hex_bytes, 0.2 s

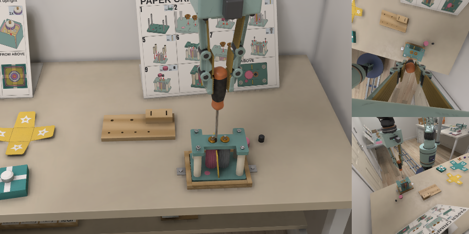R 88 569 820, 0 100 0, 98 0 19, 31. Base. Camera 869, 0 63 77, 100 0 0

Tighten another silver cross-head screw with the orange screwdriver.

80F7BE8027FD7FC44BE28800800800
